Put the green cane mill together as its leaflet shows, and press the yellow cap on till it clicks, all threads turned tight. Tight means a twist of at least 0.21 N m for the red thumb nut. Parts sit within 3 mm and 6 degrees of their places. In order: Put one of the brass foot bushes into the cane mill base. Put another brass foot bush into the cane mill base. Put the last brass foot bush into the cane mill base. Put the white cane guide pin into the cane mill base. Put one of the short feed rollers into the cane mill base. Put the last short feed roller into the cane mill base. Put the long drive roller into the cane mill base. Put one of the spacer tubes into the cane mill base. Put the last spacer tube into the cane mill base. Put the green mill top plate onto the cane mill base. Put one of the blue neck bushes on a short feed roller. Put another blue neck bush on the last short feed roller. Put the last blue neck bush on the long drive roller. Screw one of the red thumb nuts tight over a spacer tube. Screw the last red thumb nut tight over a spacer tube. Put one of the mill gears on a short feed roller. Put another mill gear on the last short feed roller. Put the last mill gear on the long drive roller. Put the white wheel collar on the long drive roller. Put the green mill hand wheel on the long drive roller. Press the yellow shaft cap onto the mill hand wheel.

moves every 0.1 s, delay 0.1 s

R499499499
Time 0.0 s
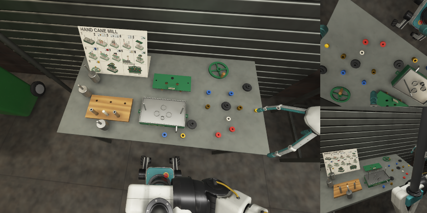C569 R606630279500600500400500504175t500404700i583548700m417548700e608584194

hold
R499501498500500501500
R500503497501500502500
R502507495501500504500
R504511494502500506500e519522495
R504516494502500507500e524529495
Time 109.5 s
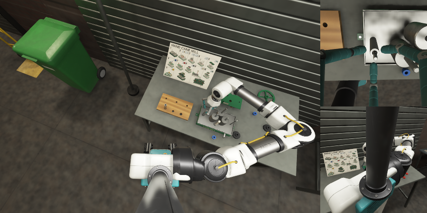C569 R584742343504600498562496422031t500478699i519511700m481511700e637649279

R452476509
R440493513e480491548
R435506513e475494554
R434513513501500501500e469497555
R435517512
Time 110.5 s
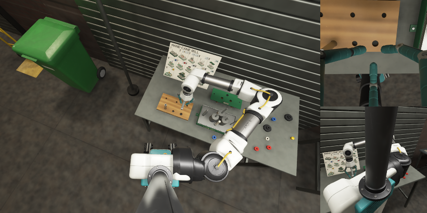C569 R538743353502600498562497422031t500478699i519511700m481511700e616646316

R437518511
R440516511501500501500
R447514509502500501500
R457511508
R470507505
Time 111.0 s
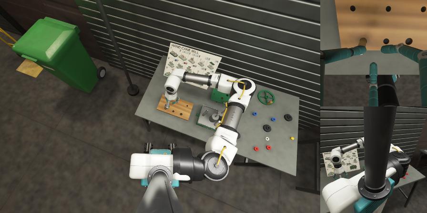C569 R515751358501600499562499422031t500478699i519511700m481511700e596651332

R483503502501500501500
R493501500
hold
hold
hold
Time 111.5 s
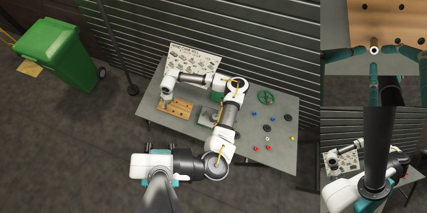C569 R509752360500600500562500422031t500478699i519511700m481511700e590653336

R499506499
R499513498
R499520498
R499521499
R499519499
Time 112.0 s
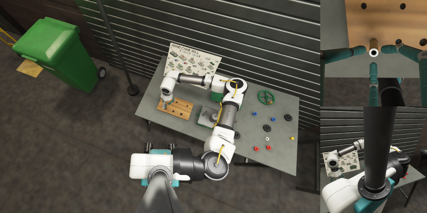C569 R509757359500600500562500422031t500478699i519511700m481511700e590655336

R499515499
hold
hold
hold
Rt500502500i497499500m503498500
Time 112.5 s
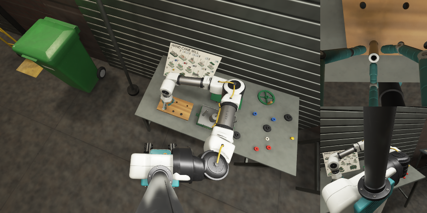C569 R509762360500600500562500422031t500478699i519511700m481511700e589659336

Rt500504500i495498500m505497500
hold
Rt500504501i496497500m505497500
Rt500504501i496497500m505497500
Rt500505500i496497500m505497500
Rt500506500i495497500m505497500
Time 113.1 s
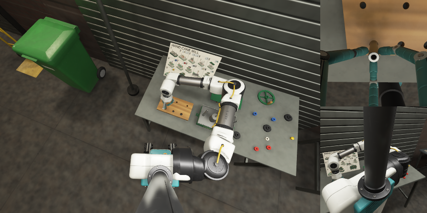C569 R509762359500600500562500422018t500483700i513508700m488507700e589659336

Rt500505498i495497498m505497498
Rt500510496i487493494m513493494
R499500499t500516494i480488491m521488490
Rt500517493i479487490m522488489
Rt500516494m521488490
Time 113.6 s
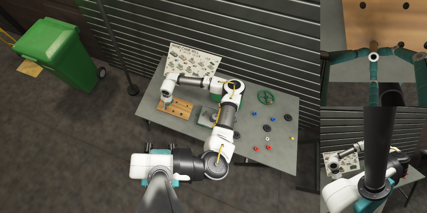C569 R509762359500600500562500422013t500486699i512507699m490506699e589659336

hold
hold
R499489499e501492500
R499478499
R500462499
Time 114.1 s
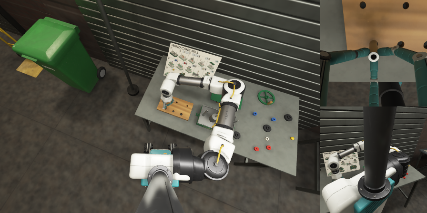C569 R509760359500600500562500422013t500486699i511507699m491506699e589658336

R503450498
R510441496
R517437493
R527439490m519486491
R535443487
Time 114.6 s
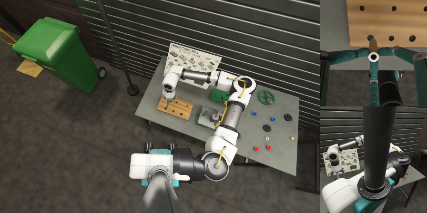C569 R513740358500600501562501422013t500486699i511507699m491507699e595648333

R544450484e545476466
R550456482e546480461
R555463481e549485455
R557468480e549493451
R559473480e549497446
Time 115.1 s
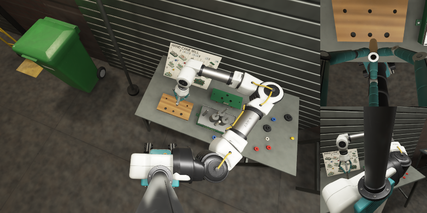C569 R532721352500600501562501422013t500486699i511507699m490506699e612638320

R561477479e545500443
R562481479
R563483478
R563486478
R564488478
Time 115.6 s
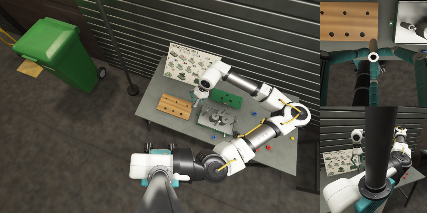C569 R558713344499600501562501422013t500486699i511507699m490506699e629638296

R564490478
R564491478
R564491478
R564491478
R564491478
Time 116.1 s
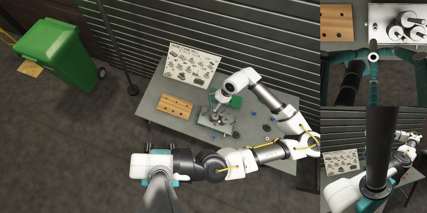C569 R584709335499600501562501422013t500486699i511507699m490506699e640645270

R564492478
R564492478i481486491m520486490
R564492478e499518452
R564494478e497519456
R563498478
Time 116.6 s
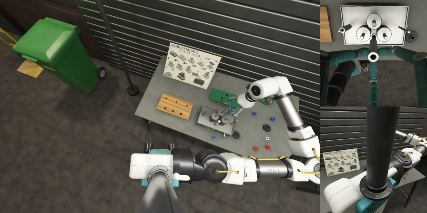C569 R611706327499600500562501422013t500486699i511507699m490506699e641651247

R559506480
R552516482
R537522487
R522524491
R509517495
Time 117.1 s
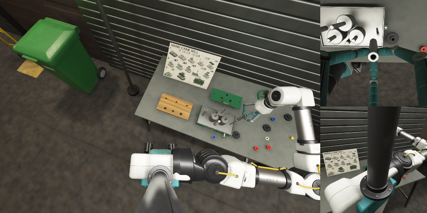C569 R632711320499600500562500422013t500486699i511507699m490506699e639657234

hold
R499502499
hold
hold
hold
R499499500
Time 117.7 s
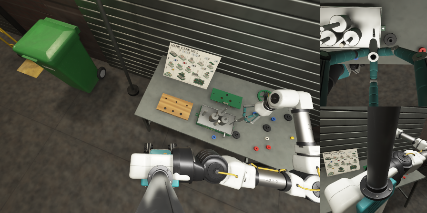C569 R634715319500600500562500422013t500486699i511507699m490506699e639658231

R500500502
R501502503
R501503504
R501503504
R501503504t500515495i481485491m519485491
R500503503
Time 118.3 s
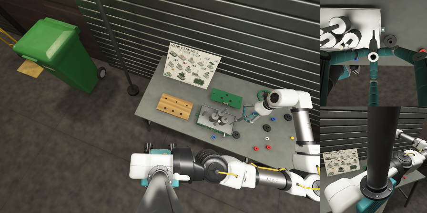C569 R634716320500600500562500422013t500486699i511507699m490506699e639657232

R500504502
R499505501e500503499
R499505500501500499500e499506499
R499505500e499506499
R499505499t500516495i480487491m520488491e499503497
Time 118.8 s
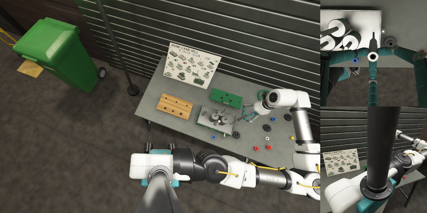C569 R635718321500600500562500422013t500485699i512506699m490504699e639657233

R498506499
R498506499
R499505499
R499505499
R499505499
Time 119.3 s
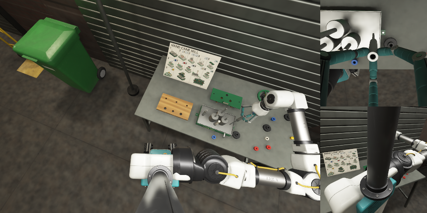C569 R635722322501600501562500422013t500485699i511506699m490505699e639658233

R499506499
R498506499
R498506499
R498504499
hold
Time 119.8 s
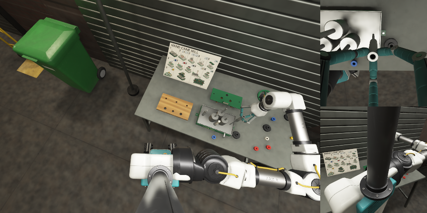C569 R635725322501600501562500422013t500485699i511506699m490505699e639658232

hold
hold
R499504499
R499511499i481486491m519486491
R499519498
